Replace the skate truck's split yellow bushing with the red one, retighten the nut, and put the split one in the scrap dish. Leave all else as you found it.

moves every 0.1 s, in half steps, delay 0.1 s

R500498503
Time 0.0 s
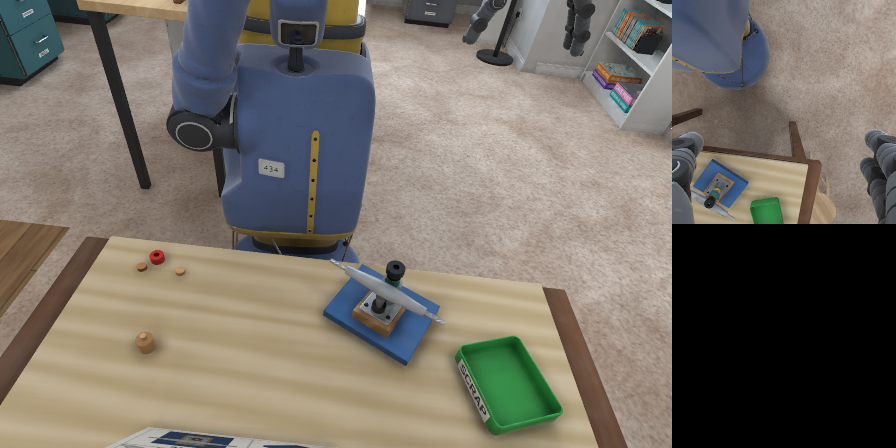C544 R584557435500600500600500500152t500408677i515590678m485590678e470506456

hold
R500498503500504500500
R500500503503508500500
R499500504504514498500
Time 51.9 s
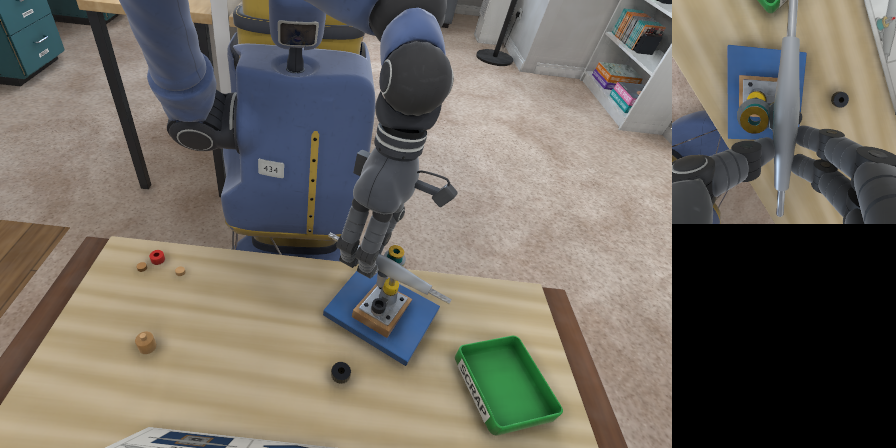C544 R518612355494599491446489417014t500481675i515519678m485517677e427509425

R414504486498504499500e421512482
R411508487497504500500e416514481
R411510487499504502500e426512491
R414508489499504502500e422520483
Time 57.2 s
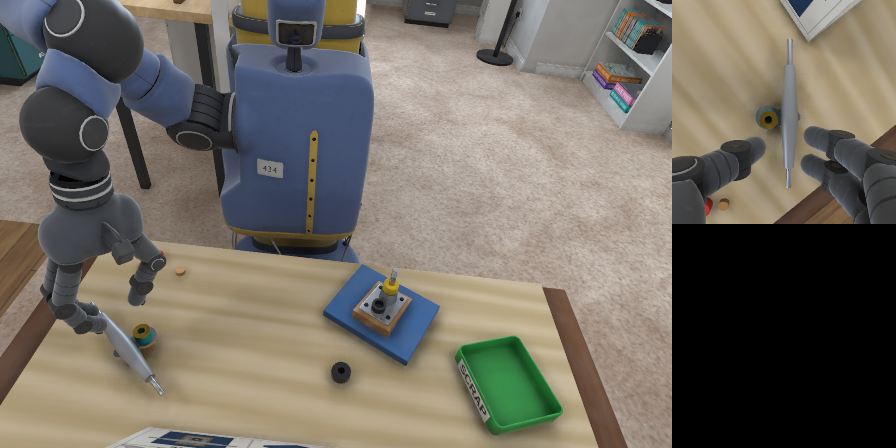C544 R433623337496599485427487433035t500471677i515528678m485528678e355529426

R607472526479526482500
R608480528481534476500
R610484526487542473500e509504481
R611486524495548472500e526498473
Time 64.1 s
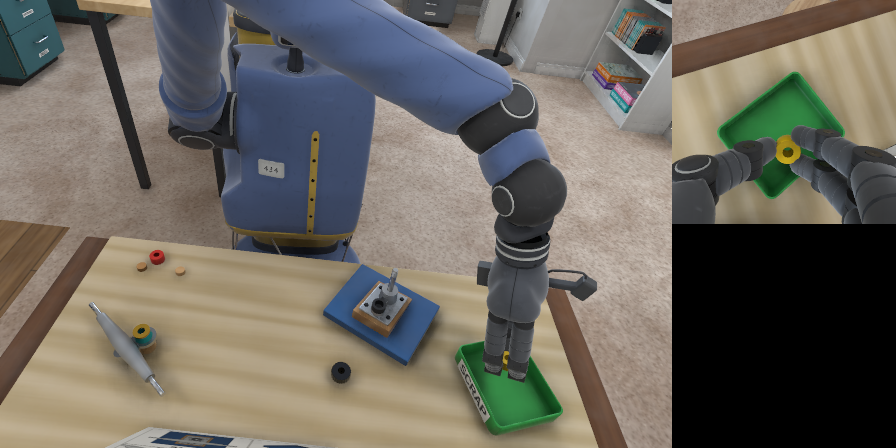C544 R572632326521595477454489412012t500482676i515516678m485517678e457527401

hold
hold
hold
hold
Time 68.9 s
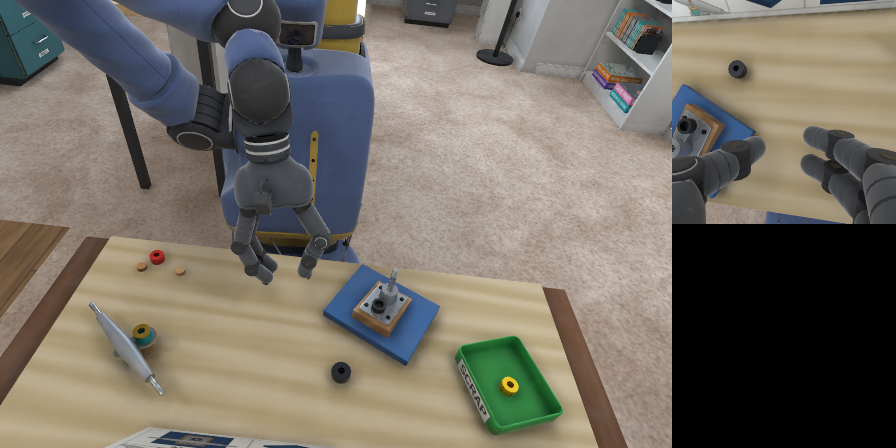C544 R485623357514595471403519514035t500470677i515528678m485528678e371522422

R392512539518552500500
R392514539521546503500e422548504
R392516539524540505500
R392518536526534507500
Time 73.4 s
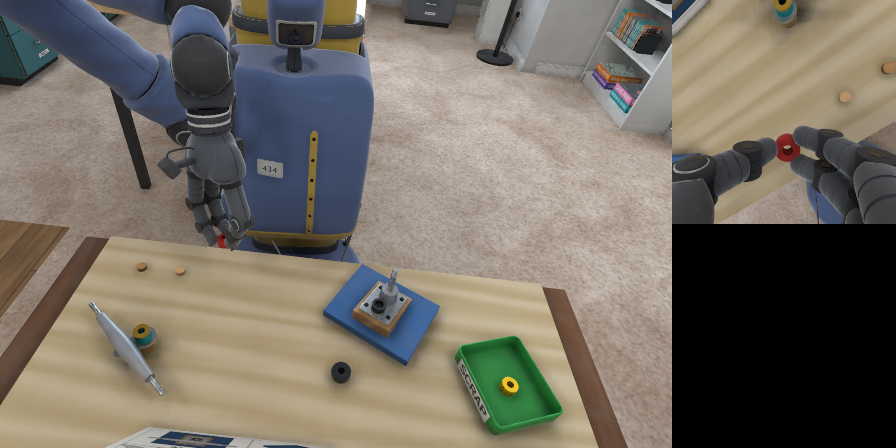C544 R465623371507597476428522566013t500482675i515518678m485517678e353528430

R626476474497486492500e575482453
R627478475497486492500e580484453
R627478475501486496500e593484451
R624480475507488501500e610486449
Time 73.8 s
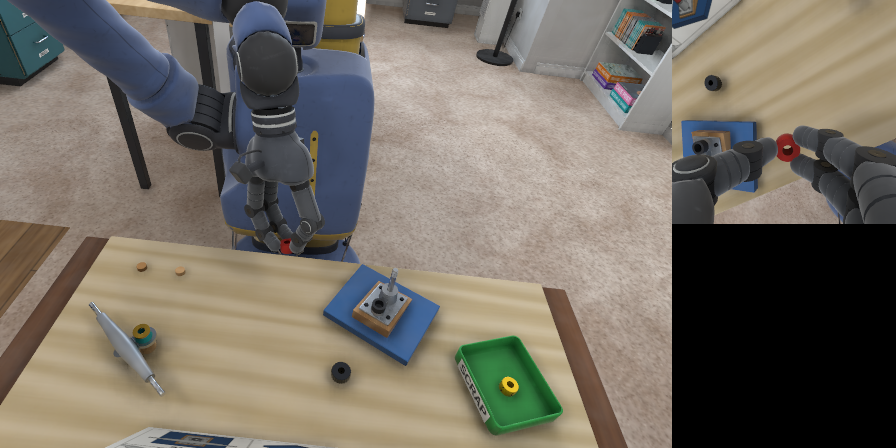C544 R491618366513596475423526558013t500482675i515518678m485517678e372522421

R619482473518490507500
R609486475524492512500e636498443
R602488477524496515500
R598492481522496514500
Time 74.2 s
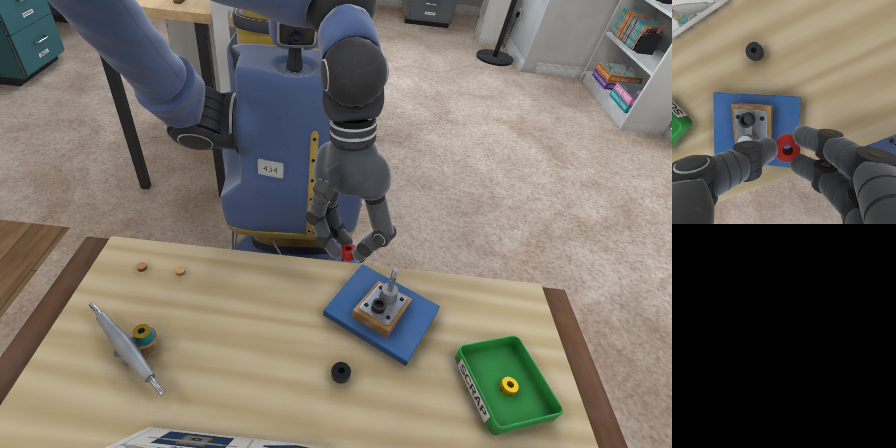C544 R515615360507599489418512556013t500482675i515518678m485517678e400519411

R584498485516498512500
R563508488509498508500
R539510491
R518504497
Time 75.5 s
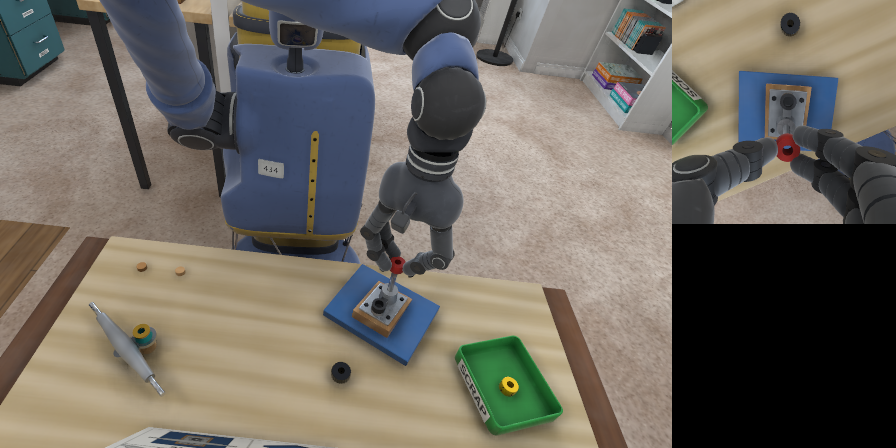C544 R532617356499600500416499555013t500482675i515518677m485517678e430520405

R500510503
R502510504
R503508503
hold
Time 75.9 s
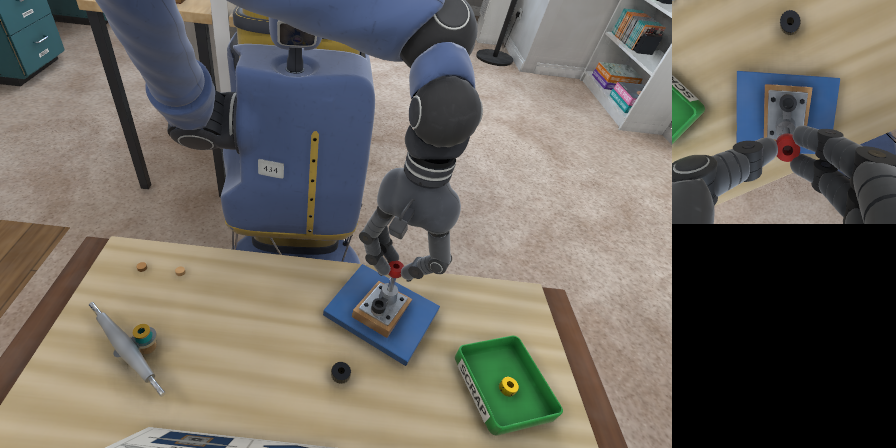C544 R532619356499600500416499555013t500482675i515518678m485517678e429521404

R502500501
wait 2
R502516501
R502532501
R502542501
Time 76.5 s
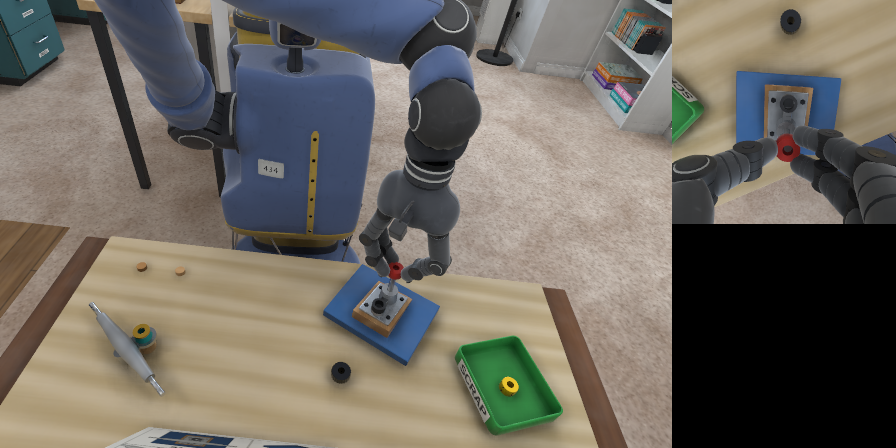C544 R532621356499600500416500555013t500482675i515518678m485517678e429522403

R503538503
R502530504
R502520501
R502510501
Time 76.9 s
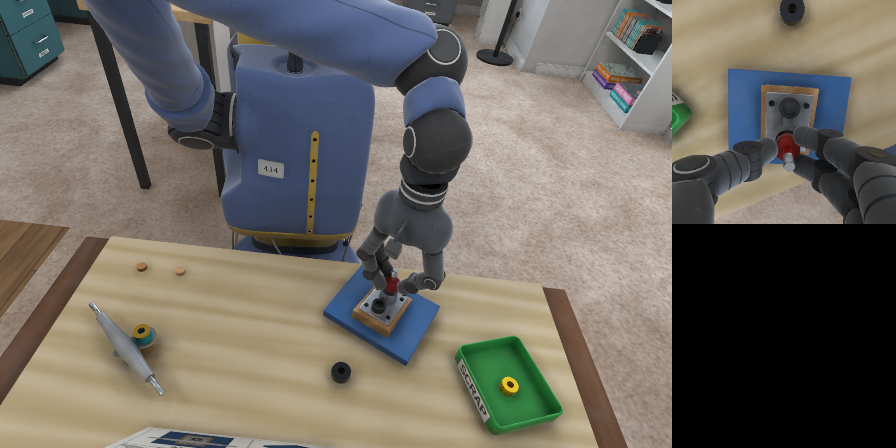C544 R532629356499600500416499555013t500482675i515518678m485517678e428525398

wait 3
Rt500505499i500496499m500496499
Rt500499500i500499500m500499500
R502498501t500499500i500502500m500502500
Rt500497500i500503500m500503500e502496504
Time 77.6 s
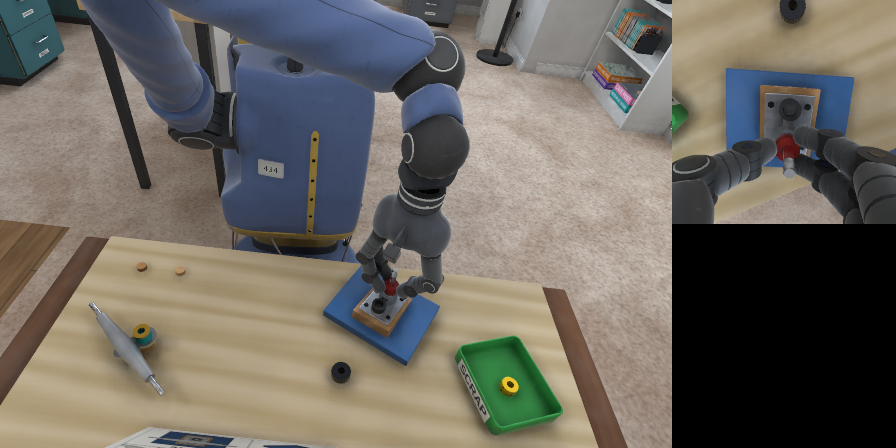C544 R532630356499600500416499555015t500481676i515518678m485518678e428526397

R502488501t500497500i500504500m500504500
R503476503t500493500i500507500m500508500
R502464501t500493500
R502456501t500496500i500504500m500504500
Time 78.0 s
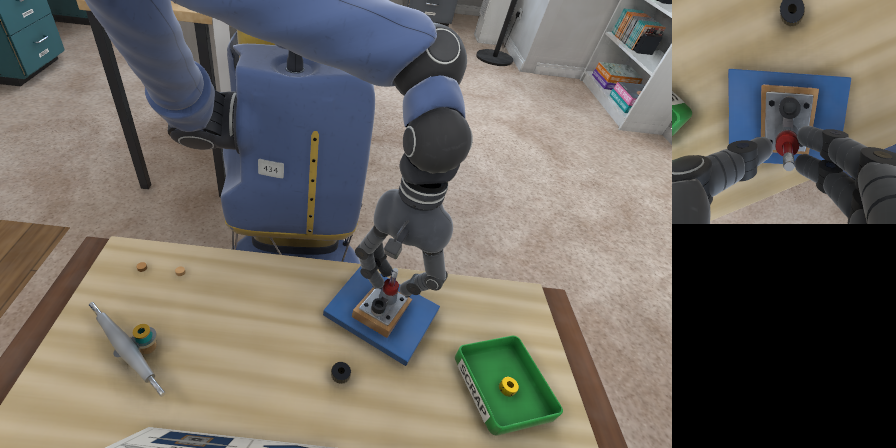C544 R532627356500600500416499555025t500476676i515524678m485524678e428524399

R502448501t500496500i500503500m500503500
R502446501
R496448502
R486456498497498500500
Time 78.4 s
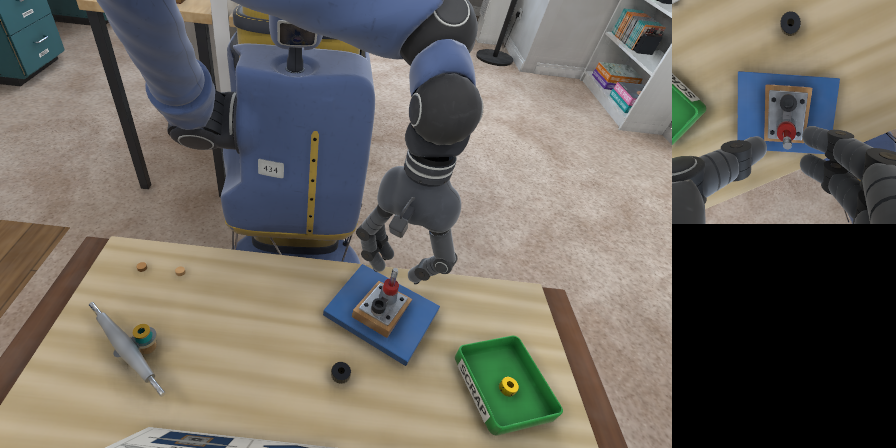C544 R532617356500600500416500555034t500471676i515527678m485528678e429520404

R456472493493492496500
R425490488485488493500
R405498487478482489500
R403504487472478486500e352504525
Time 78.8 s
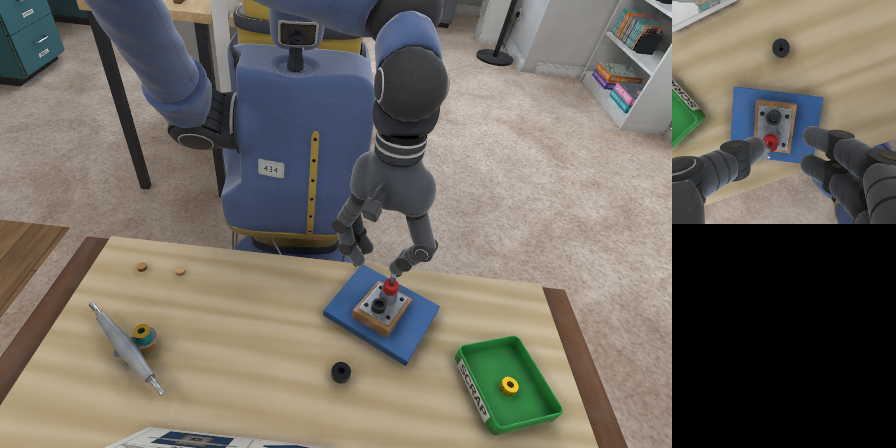C544 R521613354504600493413507549035t500471676i515528678m485528678e418518409

R401506486468472488500e354508535
R400508485468466494500e364512538
R395508484475456505500e385512541
R391510482481448516500e408510542
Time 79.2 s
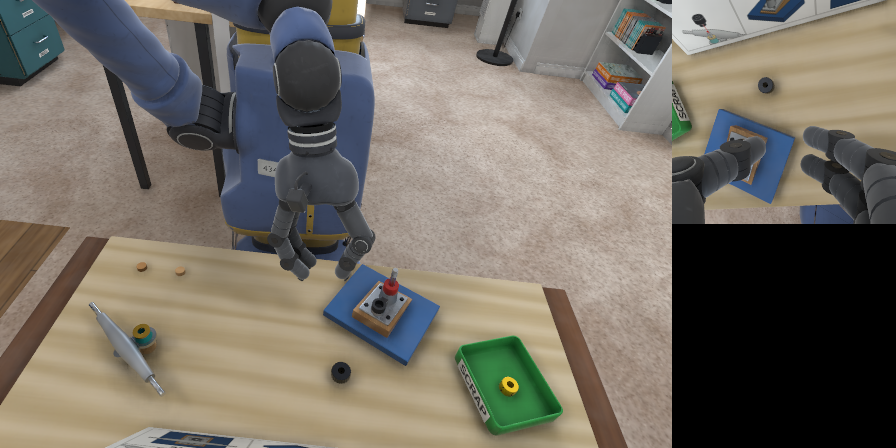C544 R499614350514595473405521525035t500471676i515528678m485528678e388519415

R391510480486444522500e423512537
R392510478489440525500e423528513
R392510478492440528500e425534504
R391512480494442529500e427542495
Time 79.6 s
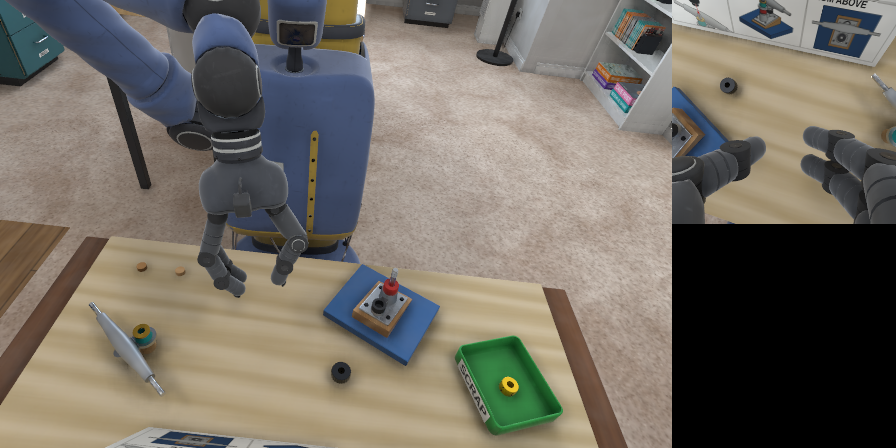C544 R476617345512594469402506482035t500471676i515528678m485528678e370523422

R391512480497446531500e445530503
R392514478502450534500e472510511
R396512479510460535500e504490511
R399514479517470536500e524482505
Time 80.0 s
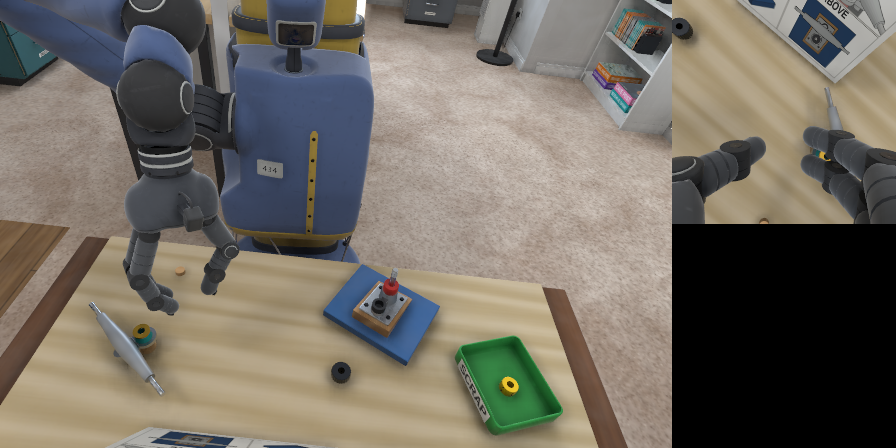C544 R452620340503596472417487446035t500471676i515528678m485528678e358529424

R402518479518478531500e533480502
R405520479516482527500e534478506
R424522484510488519500e521486503
R450522491505492512500e504500495
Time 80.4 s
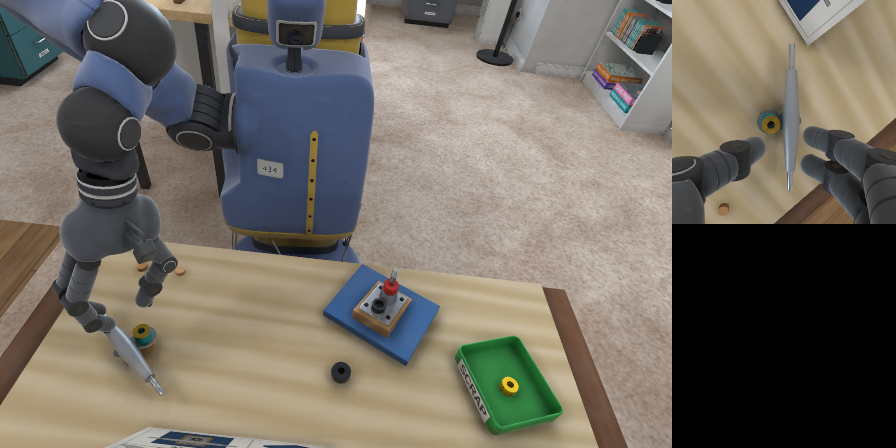C544 R431625336488598483431479431035t500471676i515528678m485528678e362525426

R474514496
hold
hold
hold
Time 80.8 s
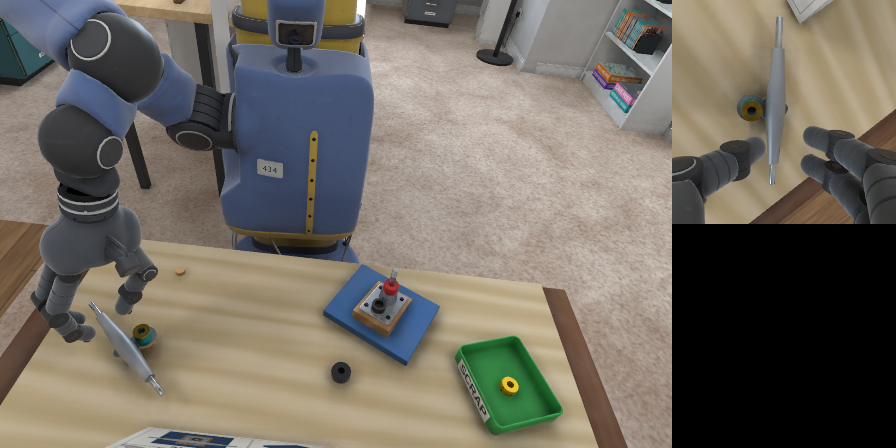C544 R426628335485597484433478429035t500471676i515528678m485528678e361525425

hold
hold
R502496501
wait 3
R503516503500498500500
R503536505499496502500
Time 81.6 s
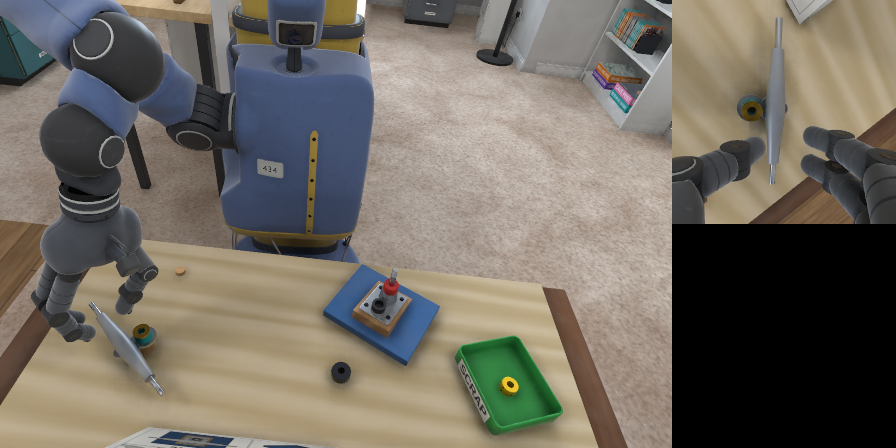C544 R426627335484597484433477429035t500471676i515528678m485528678e362525425

R503546505
R502540504t500502500i500498500m500498500
R503530503t500504499i500497499m500496499
R502520501t500502500i500498500m500498500
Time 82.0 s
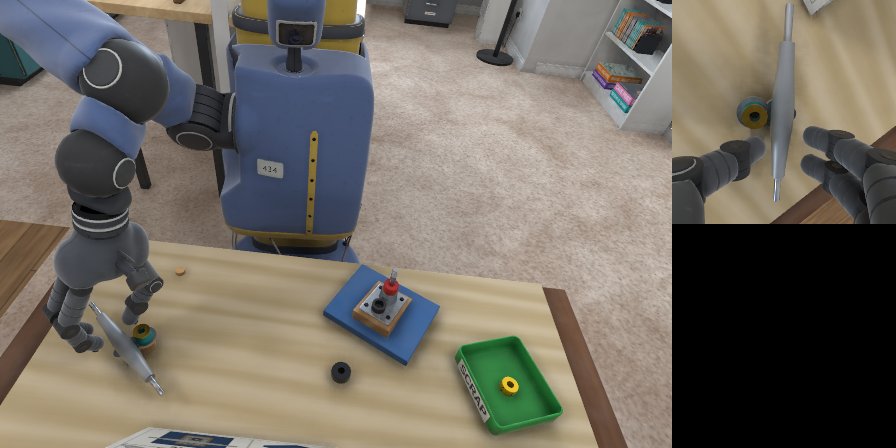C544 R426636335484597483434477428034t500471676i515528678m485528678e360528422

R502508501t500505499i500496499m500496499
Rt500499501i500500501m500501501
Rt500504499i500497499m500496499
Rt500501501i500499501m500499501
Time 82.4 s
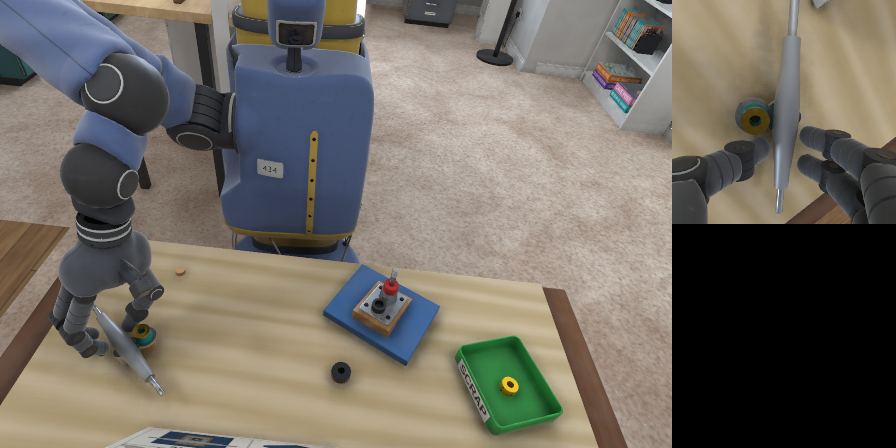C544 R426639335484597483434477428028t500474676i515525677m485525678e359529420

Rt500509501i500490501m500490501
Rt500509501i500490501m500490501
Rt500507498i500494498m500493498
Rt500517491i500487493m500488494
Rt500527485i500479489m500481490
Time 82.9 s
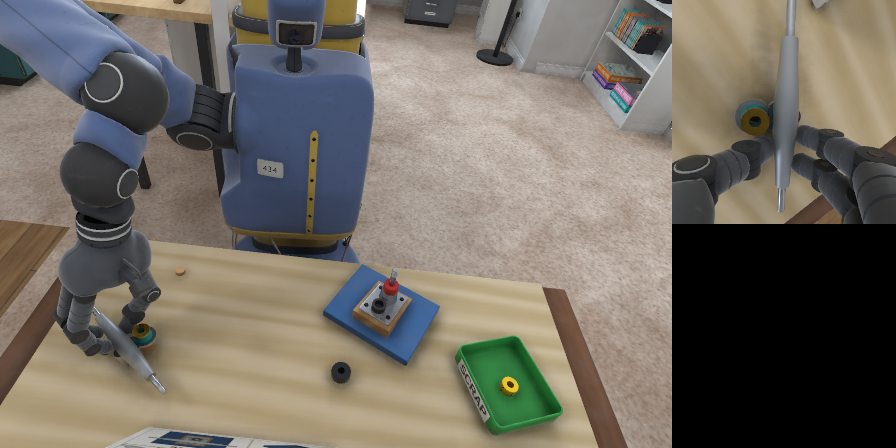C544 R426639335484597483434477428017t500480677i515520679m485518679e359529420

Rt500527486i500478490m500481491
Rt500527486m500480491
Ri500478490
hold
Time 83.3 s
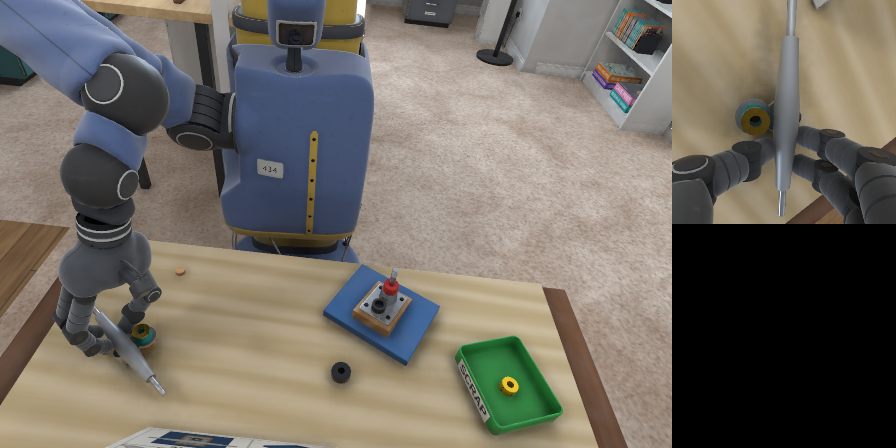C544 R426639335484597483434477428014t500482675i515519677m485517677e359529420

hold
R503486503e502496507
R503472503e504490511
R503456503e505488515
R509448502e510486516
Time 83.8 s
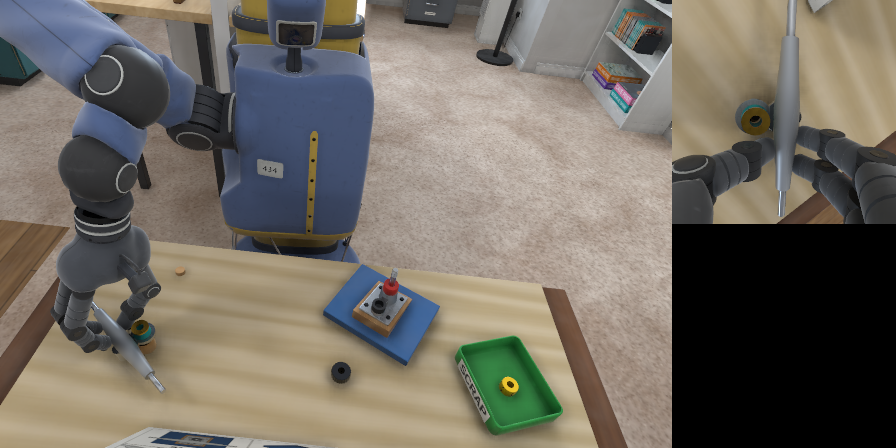C544 R426636336484597483434477428014t500482675i515519677m485517677e360528422

R530446508e525480514
R558446513500498500500
R578454517
R584464519500498500500
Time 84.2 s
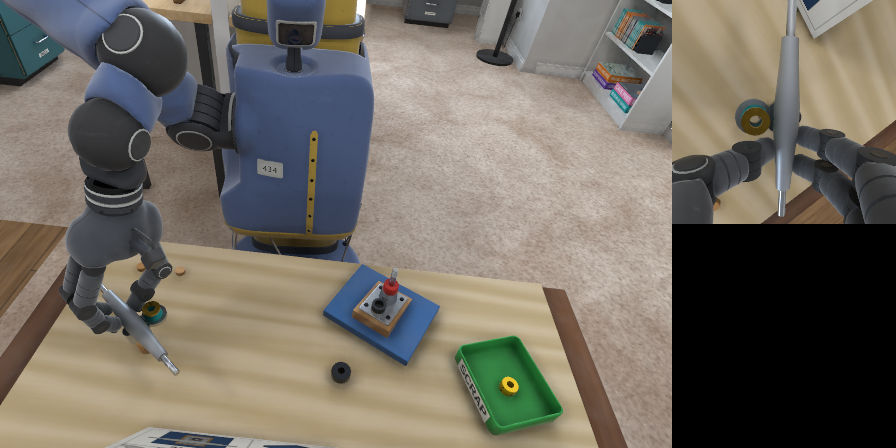C544 R434625337484597483435477428014t500482675i515519677m485517677e366523425

R586472519500496500500
R586476519e553482490
R588480520501496498500e553484490
R590480522501494498500e552486492
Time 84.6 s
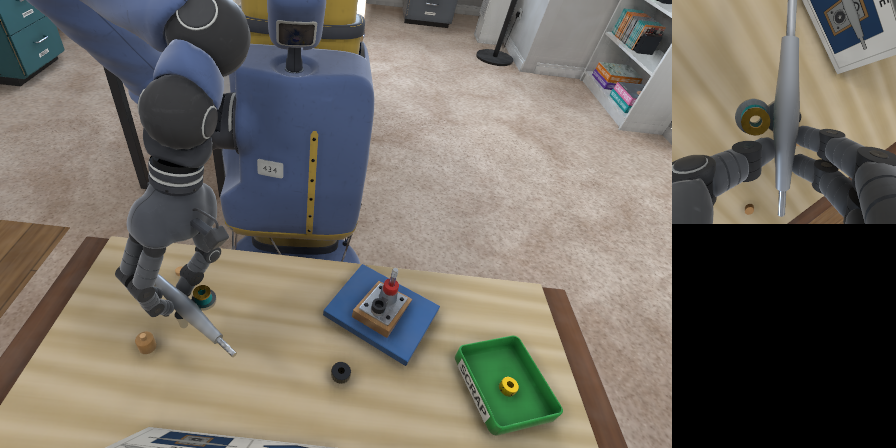C544 R452620341484597483436476426014t500482675i515519677m485517677e378519423

R588482520500494500500e552488489
R588484520498494499500e552490489
R588484520500494497500e550490488
R588486520500494497500e553492488
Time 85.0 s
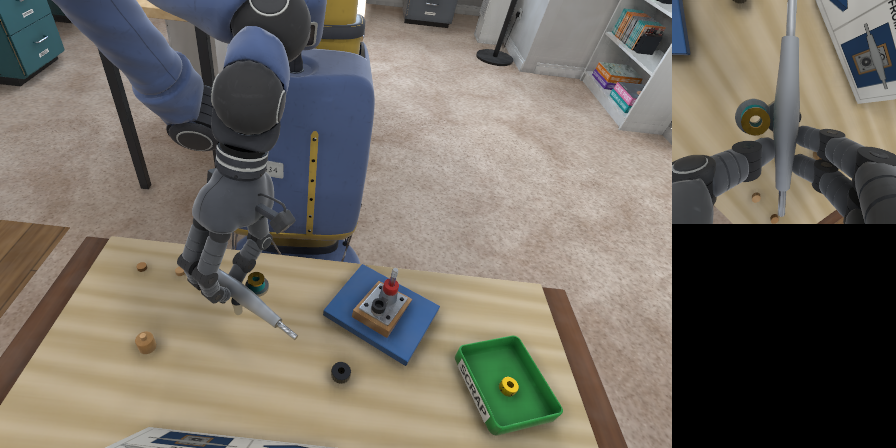C544 R470617345485597482440477424014t500482675i515519677m485517677e391515422

R590486522500494500500
R590486522500494500500
R590486522500494497500
R588488520500494497500
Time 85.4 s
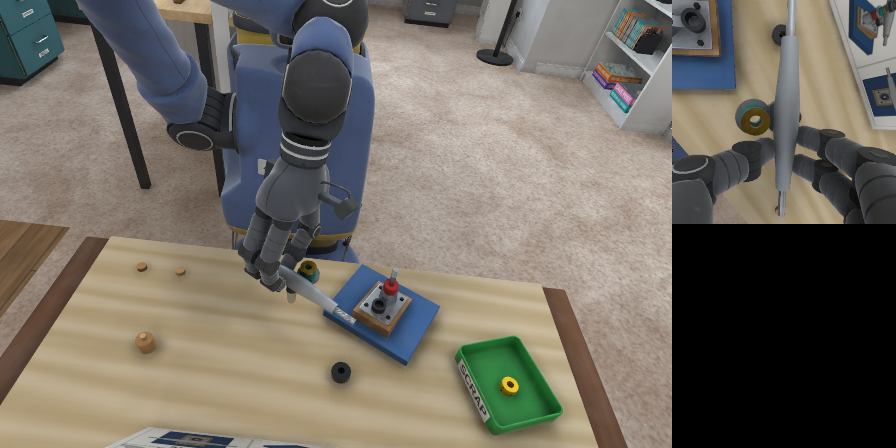C544 R489615349485597482443476421014t500482675i515519677m485517677e404513420

R588490520
R591490520500496500500
R591494520e569498496
R586498519498496499500e564500497
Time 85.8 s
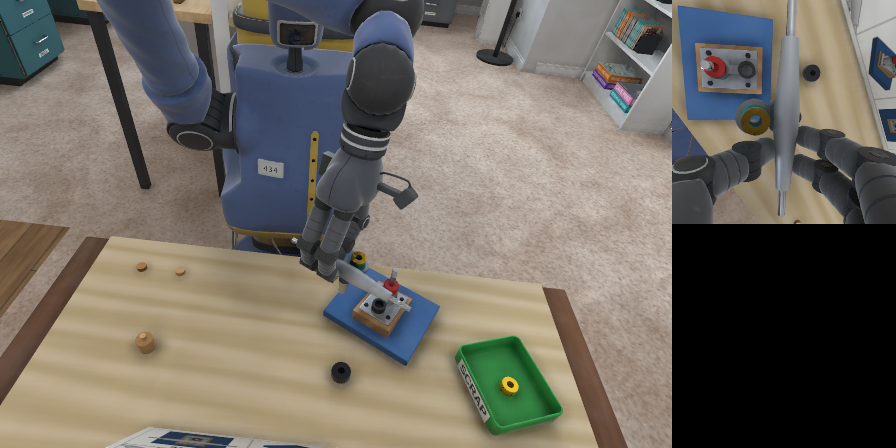C544 R508613353486597481446477419014t500482675i515519677m485517677e418512418

R569504518e548506491
R548510512e530508486
R526508507e515506489
R512502505
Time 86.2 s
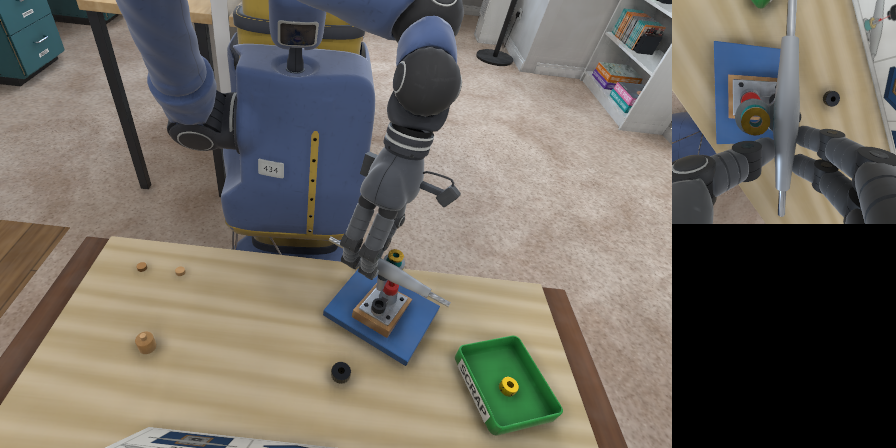C544 R520615356487597481447476419014t500482675i515519677m485517677e430512418

R505498504
hold
hold
R502500501500500497500
R502504501498502496500
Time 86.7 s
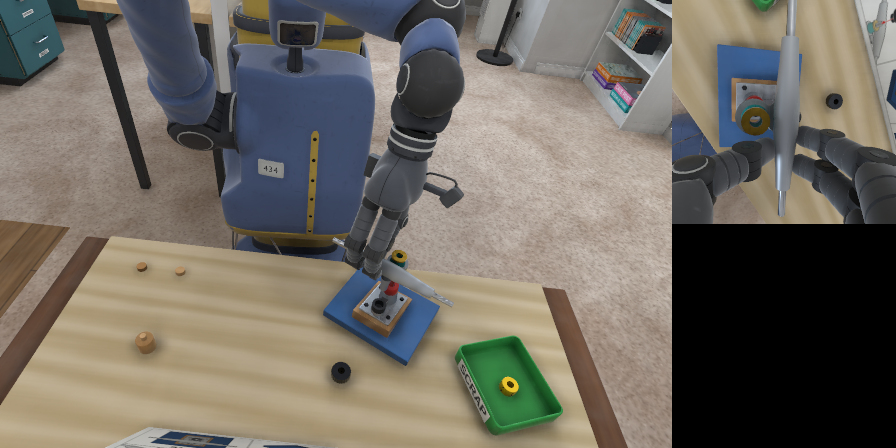C544 R521615356487597481446477419014t500482675i515519677m485517677e431513417

R500508500497502495500
R502508501495502496500
R502504501
R502502501
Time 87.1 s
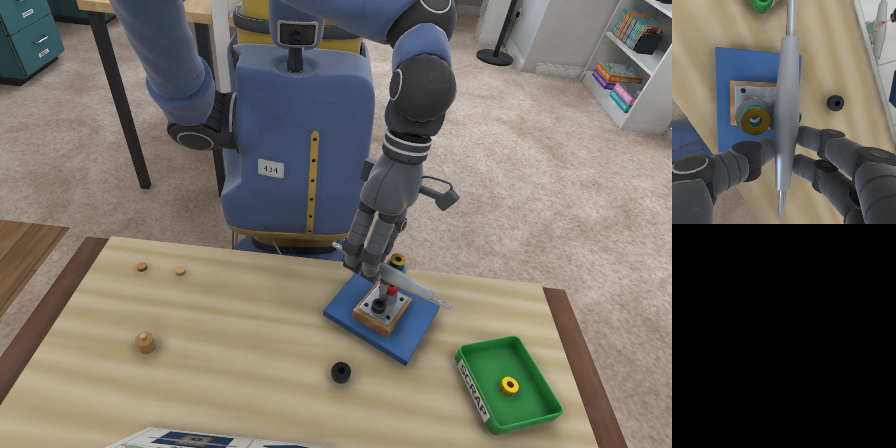C544 R521617356490597479445477420014t500482675i515519677m485517677e428514415

R502504501
R502504501
R502504504
R502506504
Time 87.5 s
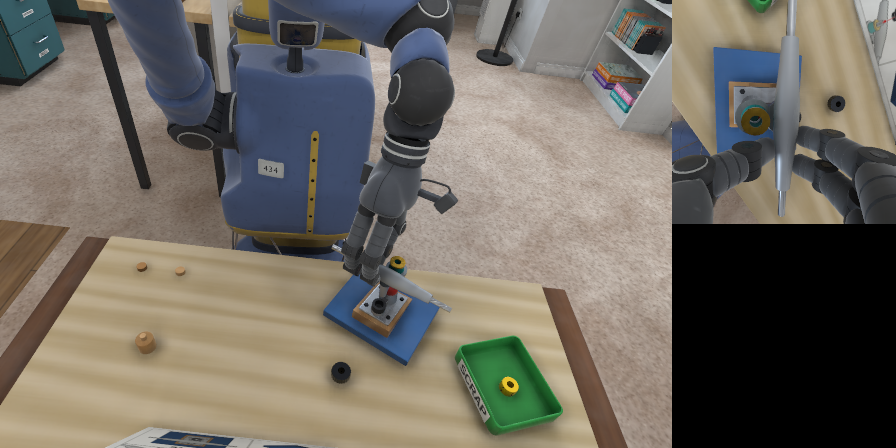C544 R521619356490597479445477420014t500482675i515519677m485517677e427514414

R502508501
R502508501
R502508501
R503508503
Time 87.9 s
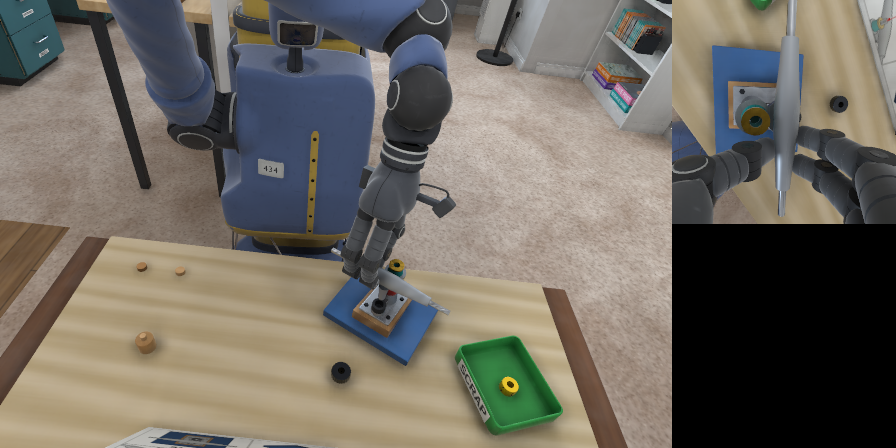C544 R521621356490597479445477420014t500482675i515519677m485517677e427515413

R502508501
R502508501i500477489m500481492
R502508501
R502510504
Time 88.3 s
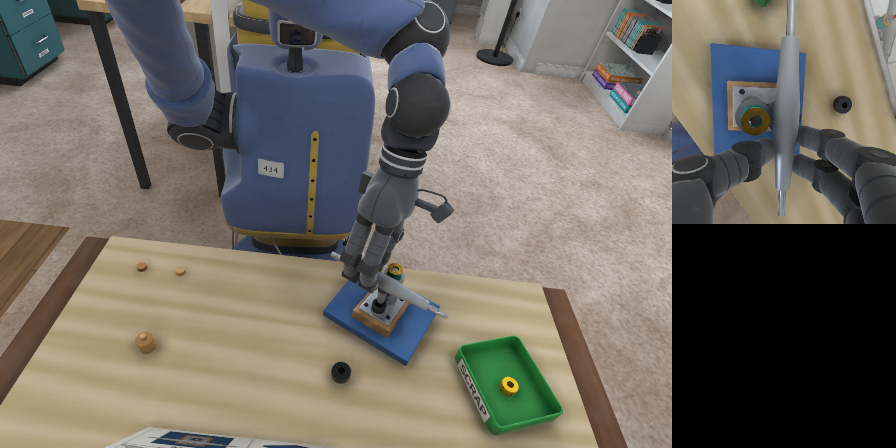C544 R521623356490597479445477420014t500482675i515519677m485517677e427516412

R502510504
R502508501
R502508501
R502508501
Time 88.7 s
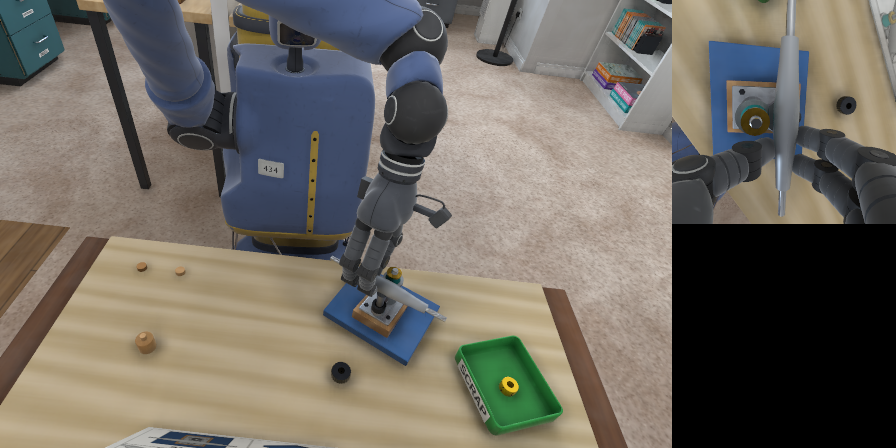C544 R521626356490597479445477420014t500482675i515519677m485517677e427517410

R503504503
hold
hold
R502498501
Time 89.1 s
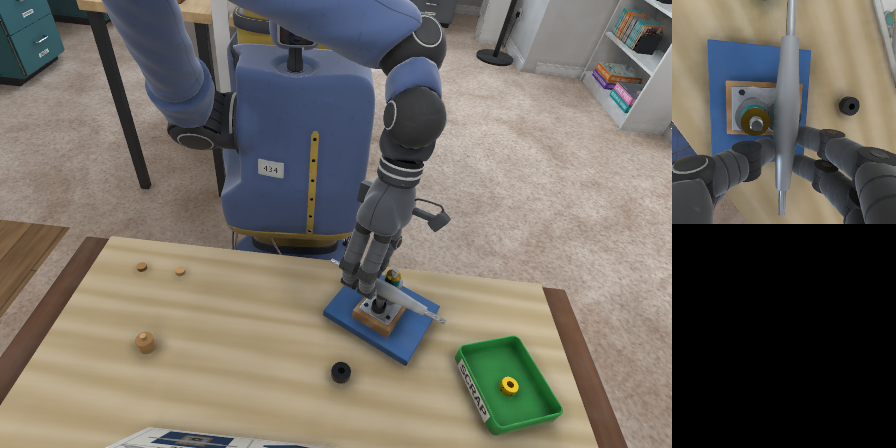C544 R521627356490597479445477420014t500482675i515519677m485517677e427517409

hold
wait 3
R502500501
hold
R502498501
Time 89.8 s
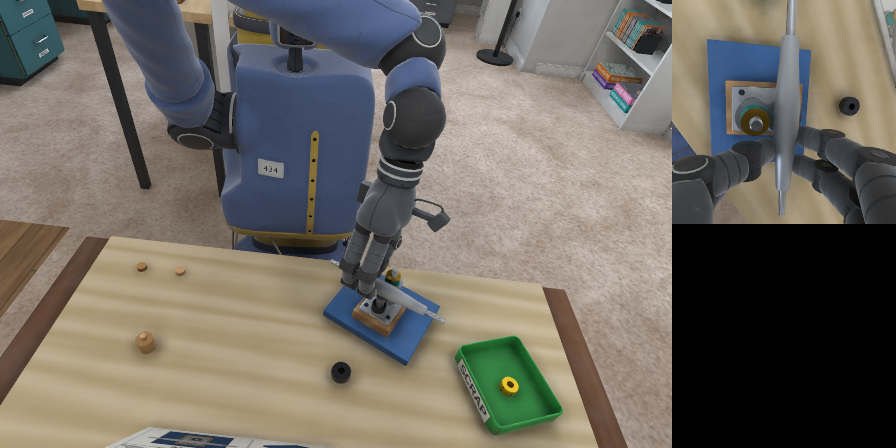C544 R521627356490597479445477420014t500482675i515519677m485517677e427517409

hold
R502500501t500514494i500488496m500490497
Rt500501500i500499500m500499500
Rt500498500i500501500m500501500
Rt500498500i500502500m500502500
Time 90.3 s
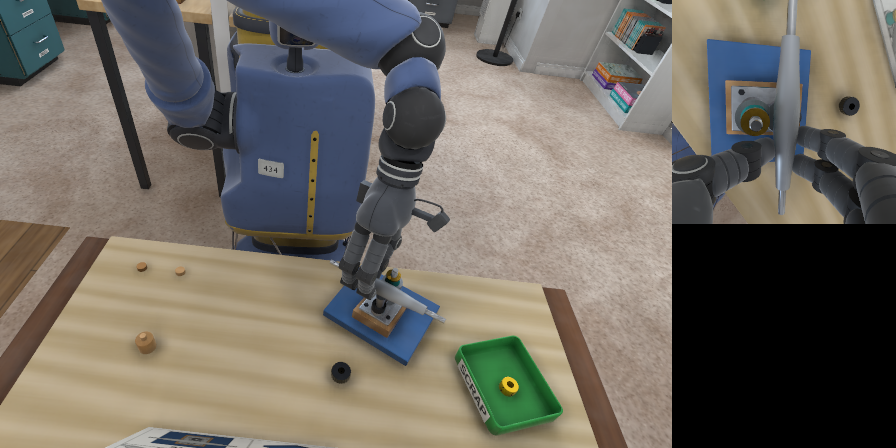C544 R521627356490597479445477420016t500481675i515520677m485518677e427517409

R502498501t500497500i500503500m500503500
Rt500494500i500506500m500508500
R503492503t500493500i500506500
R503482503t500494500
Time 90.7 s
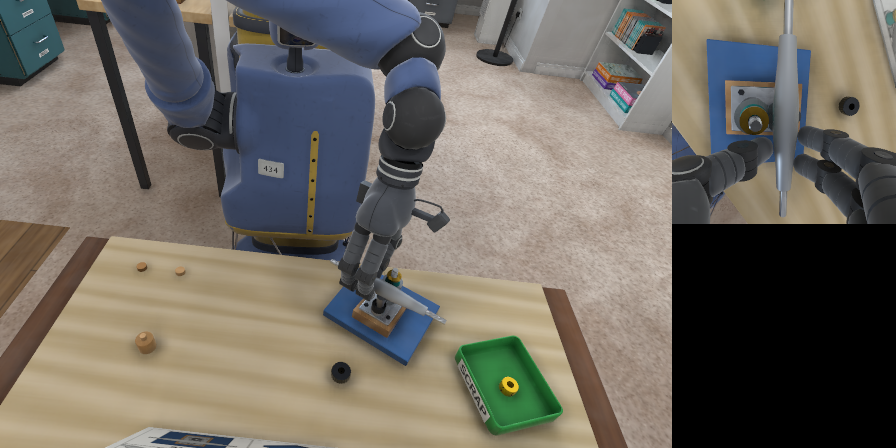C544 R521627356490597479445477420024t500477676i515524677m485522678e427517409

R502468501t500495501i500503501m500504501
R502454501
R501448498
R499450492500500500500i500501500m500501500
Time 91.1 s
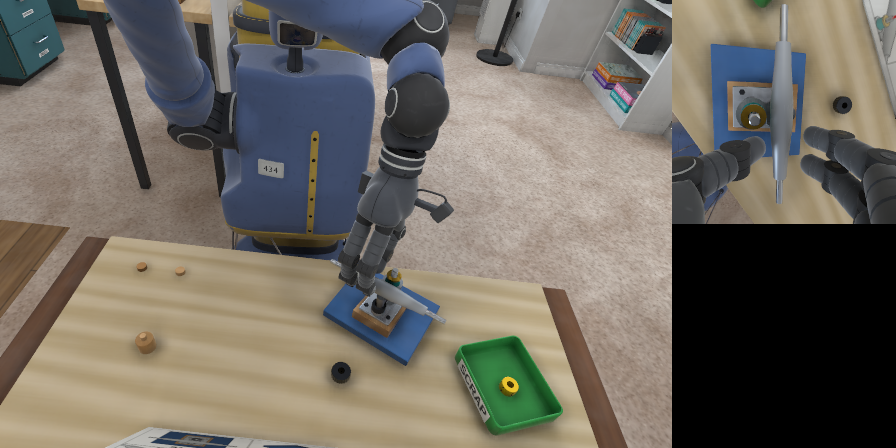C544 R521622356490597479445477420036t500470676i515529678m485528678e427515412

R491468468501502496500
R481492436503502487500e457518471
R471518409507504482500
R467536395512508484500
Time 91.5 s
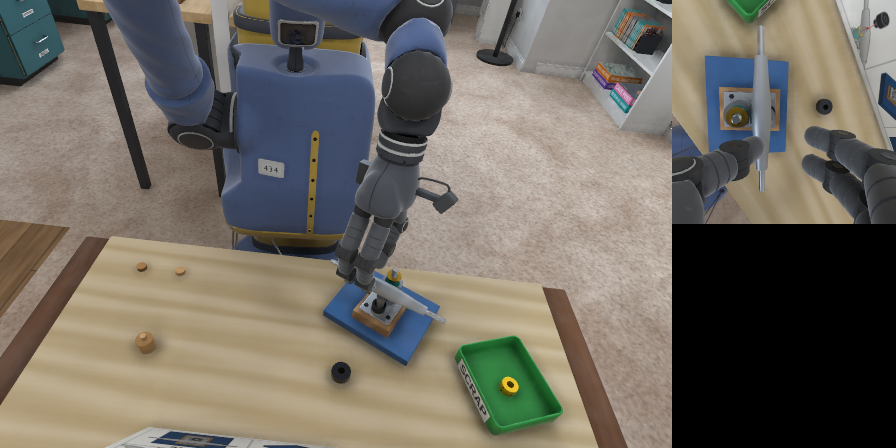C544 R519615349494598480443480420037t500469677i515529678m485529678e423515412

R472554401516510490500
R479574424521510497500
R488580450520506501500
R494570476514504502500
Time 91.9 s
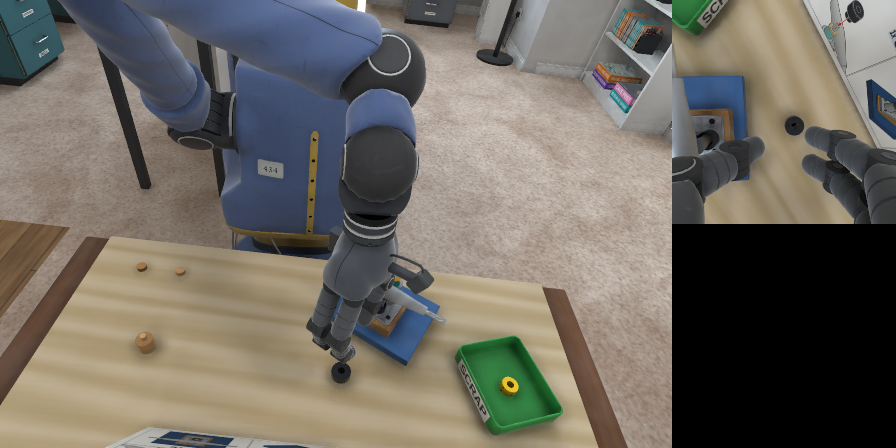C544 R513626329501600493437495423038t500469677i515530678m485529678e418526396

R500544494507502501500
R500518503
hold
hold
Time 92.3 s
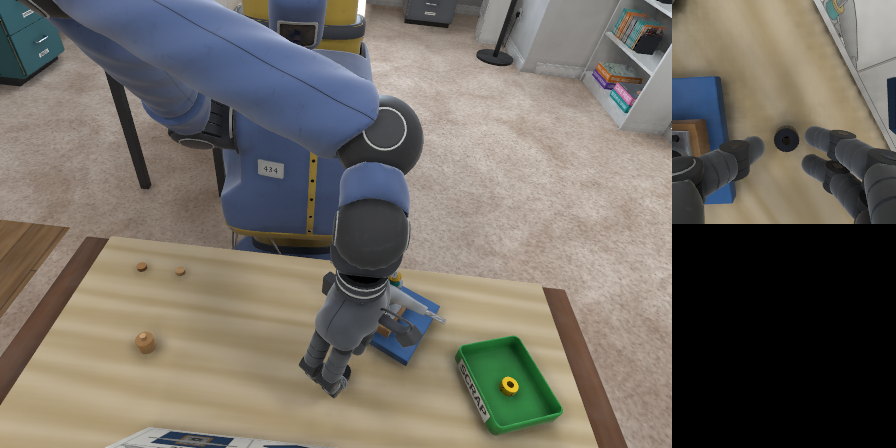C544 R512637326500600500436500424038t500469677i515530678m485529678e420532389

hold
R502516501
R500534500
R500536500
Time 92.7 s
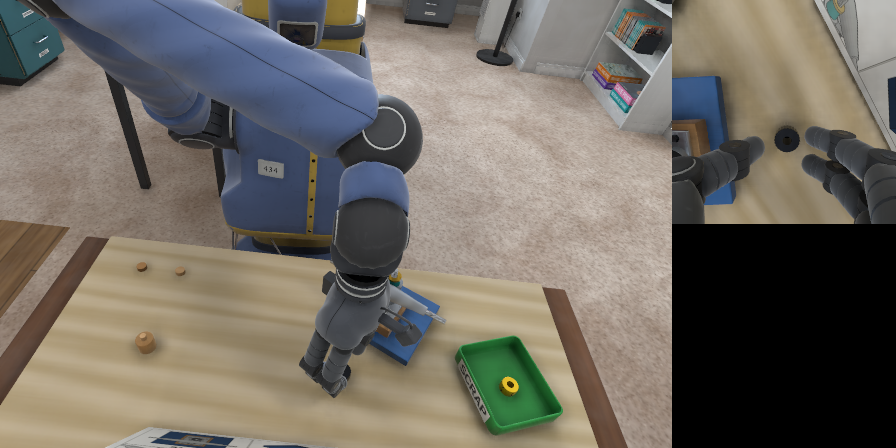C544 R512638326500600500436500423038t500469677i515530678m485529678e420533389

R502524501
R502510504
R500502503
hold
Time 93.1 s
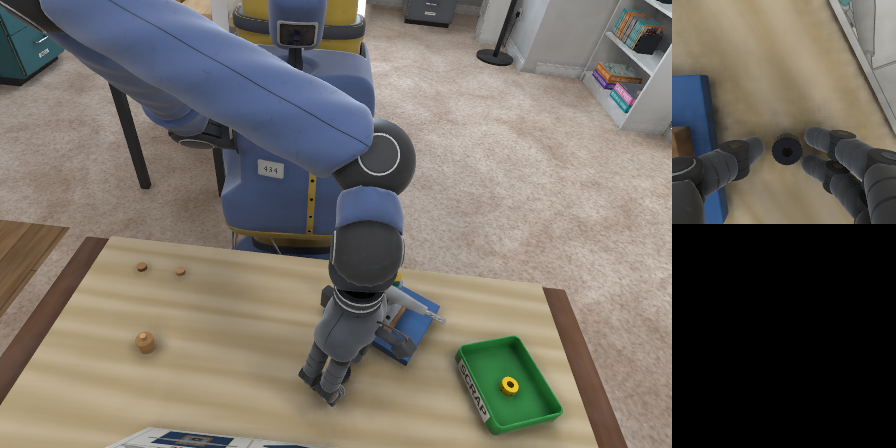C544 R512644326500600500436500423038t500469677i515530678m485529678e419535386

Rt500504500i500496500m500495500
Rt500512500i500488500m500488500
Rt500512500i500488500m500488500
Rt500503499i500497499m500497499
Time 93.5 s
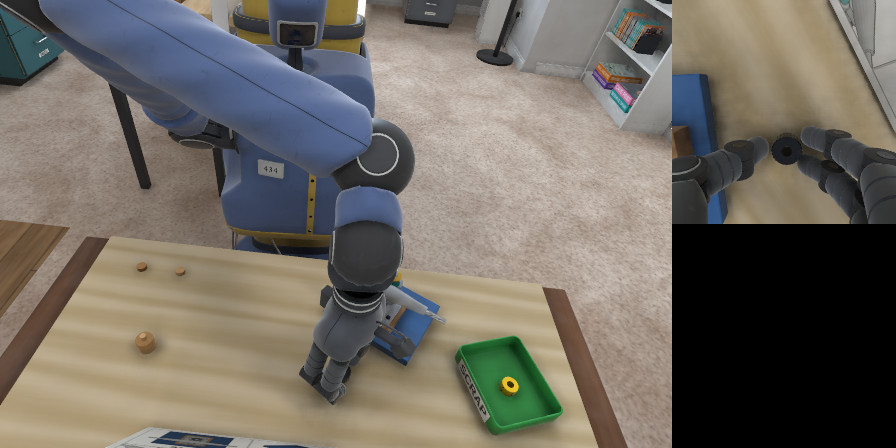C544 R512644326500600500436500423024t500476677i515523678m485522679e418535386

Rt500506498i500495498m500495498
Rt500510496i500492497m500493497
hold
Rt500510497i500492498m500492498
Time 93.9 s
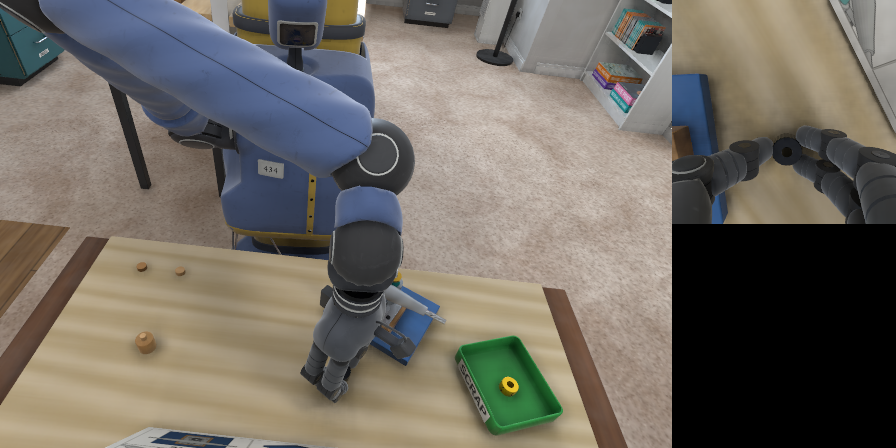C544 R512644326500600500436500423019t500479676i515521678m485520678e418535386

hold
hold
R502484501m500492497
R503466503
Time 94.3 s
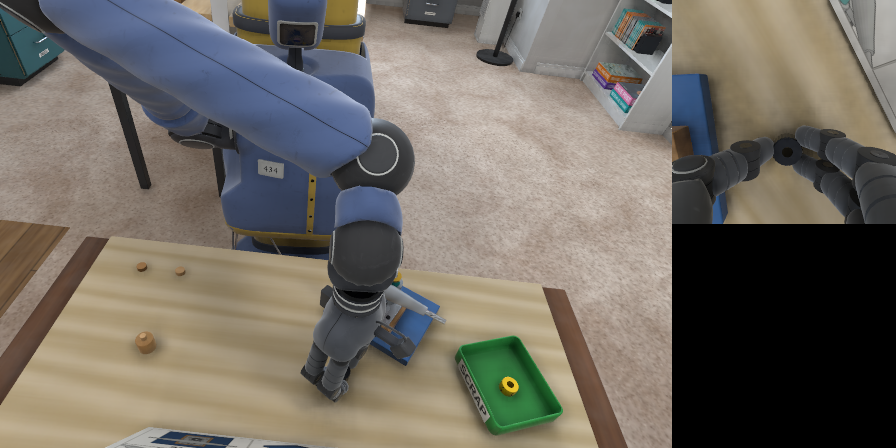C544 R512644326500600500436500423018t500480676i515520678m485520678e418535386

R506438508496498499500
R513418519493496496500
R526412543485490493500
R540420567482482490500
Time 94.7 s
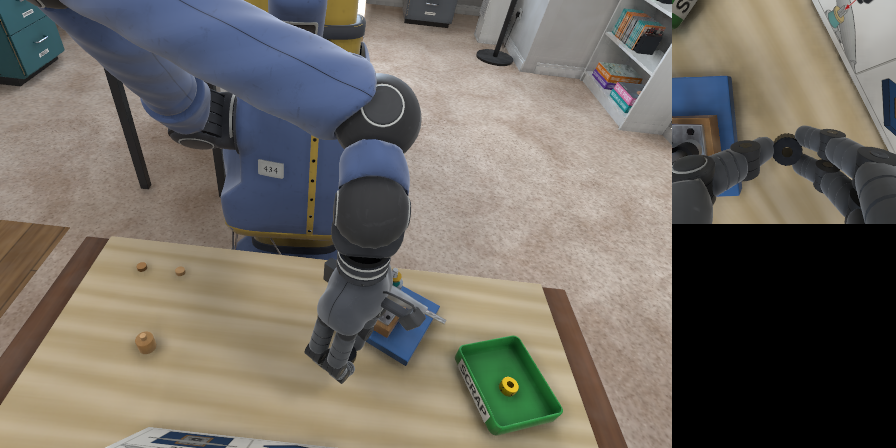C544 R513631328502600496437498422018t500479676i515520678m485519678e418530392

R550430586487474494500
R556438591497470500500e518462550
R560448589509474508500e554464544
R557460581518480513500e579472537
